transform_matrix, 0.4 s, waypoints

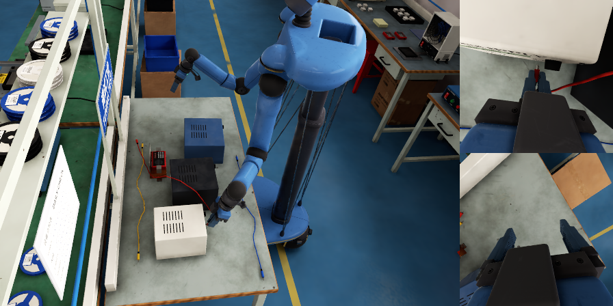R 640 -126 185, 39 0 -92, 0 -100 0, 94. L 188 612 57, 36 16 -92, 41 -91 0, 10. Base. Camera -24 1513 1352, 14 -71 -69, -96 -27 9
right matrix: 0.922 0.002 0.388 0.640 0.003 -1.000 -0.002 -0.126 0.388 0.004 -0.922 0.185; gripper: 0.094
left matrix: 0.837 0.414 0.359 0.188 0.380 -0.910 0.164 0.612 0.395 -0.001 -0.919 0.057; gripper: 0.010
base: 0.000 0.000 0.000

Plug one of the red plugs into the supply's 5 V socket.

right matrix: 0.922 0.002 0.388 0.640 0.003 -1.000 -0.003 -0.126 0.388 0.004 -0.922 0.185
left matrix: 0.837 0.414 0.358 0.196 0.380 -0.910 0.165 0.616 0.395 -0.002 -0.919 0.057; gripper: 0.000
